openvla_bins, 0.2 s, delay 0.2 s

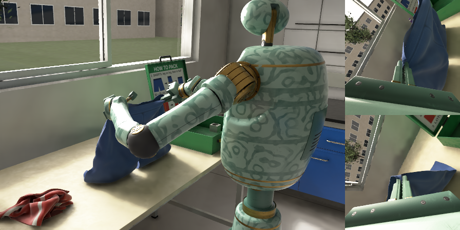R -43 -75 1637, -74 27 61, 63 59 50, 3. L -238 -11 1371, -21 6 98, 45 89 4, 4. Base. Camera 684, 3 -96 -27

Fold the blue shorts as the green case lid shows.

119 126 136 128 128 128 12 119 126 135 128 128 128 7 116 129 128
